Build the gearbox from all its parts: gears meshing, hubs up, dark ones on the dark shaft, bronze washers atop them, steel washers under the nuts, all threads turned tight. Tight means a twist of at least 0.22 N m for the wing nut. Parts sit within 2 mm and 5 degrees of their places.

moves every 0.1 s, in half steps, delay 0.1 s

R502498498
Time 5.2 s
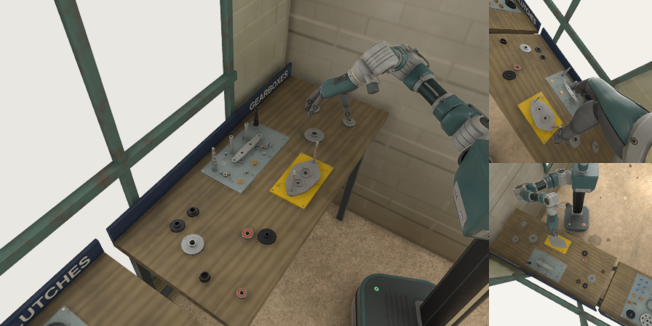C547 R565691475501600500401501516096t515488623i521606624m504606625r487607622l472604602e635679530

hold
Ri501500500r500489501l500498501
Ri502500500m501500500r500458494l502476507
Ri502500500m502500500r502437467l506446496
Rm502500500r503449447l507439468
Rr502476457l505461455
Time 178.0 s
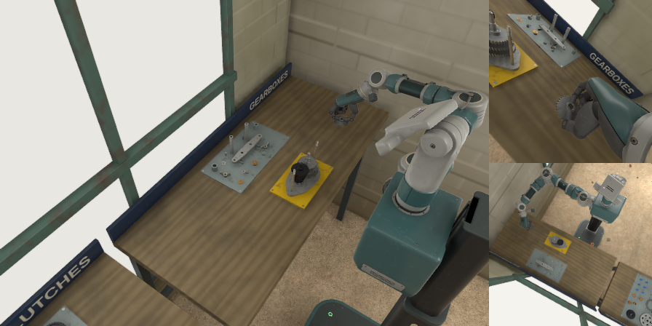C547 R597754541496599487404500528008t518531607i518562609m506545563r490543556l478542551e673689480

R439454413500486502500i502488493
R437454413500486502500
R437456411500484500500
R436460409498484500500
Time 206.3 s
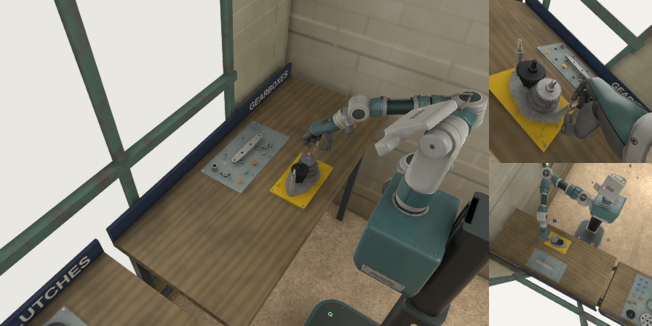C547 R566752500492599490403494524018t517524607i517570608m506544573r490540564l478540558e672689480

R481430490502492500500i500499500
R451450482506486499500r500500501
R420478472508478499500
R399502466510474499500
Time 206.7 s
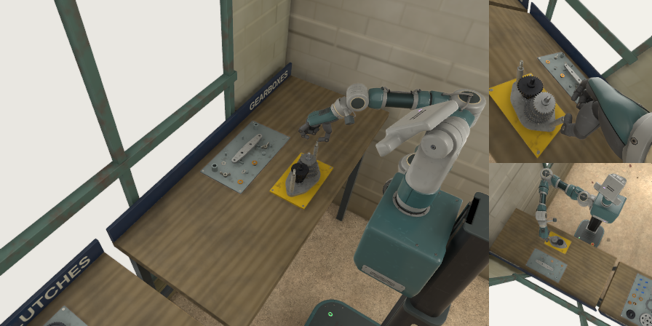C547 R561740498493599492402494518018t517524607i517569608m506543574r490540566l478540559e670690482

R389520463510472499500
R388530461510472499500e390528556
R390534461510470499500e385528545
R392536461512470499500e388526536
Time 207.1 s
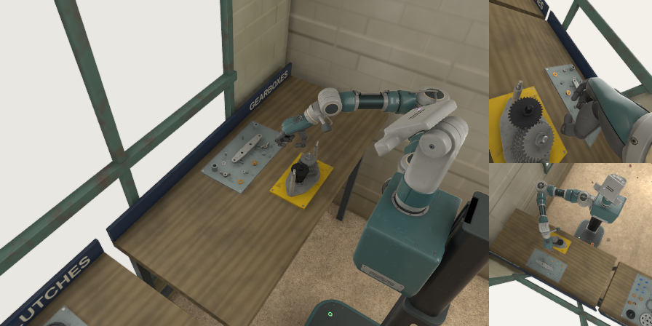C547 R539744491495600497400495498018t517524607i517569608m506543574r490540566l478540559e650697494

R394544461512470499500
R395544463512472501500
R397546464510472501500
R399552464510472501500
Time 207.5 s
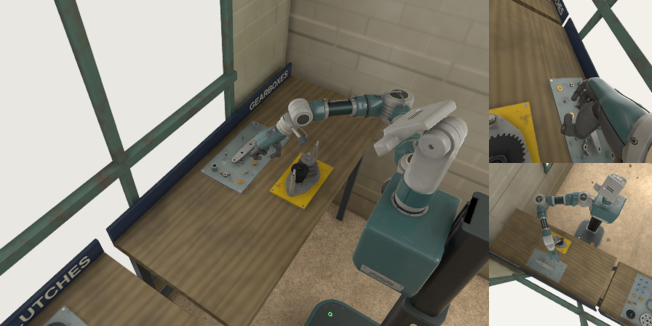C547 R517753485496600504403497477018t517524607i517569608m506543574r490540566l478540559e627702500

R407554465510472501500
R417554468510474501500
R441548477508480499500
R468540486504488500500
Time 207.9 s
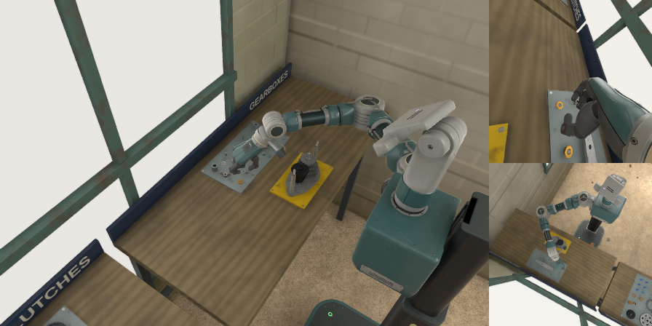C547 R501762480495600509408499461018t517524607i517569608m506543574r490540566l478540559e605709499

R489524495
R500510498
R501502496502500502500
hold
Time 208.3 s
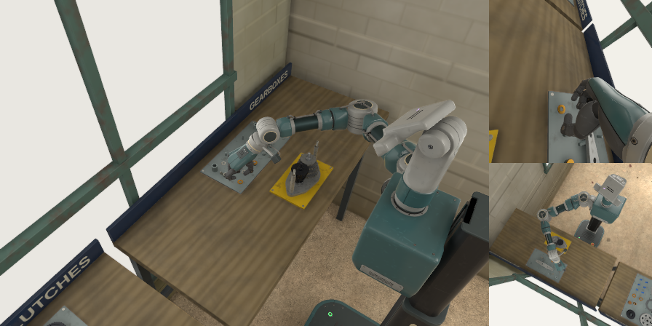C547 R496768478495599510410500456018t517524607i517569608m506543574r490540566l478540559e600712498

R500498498
hold
hold
hold
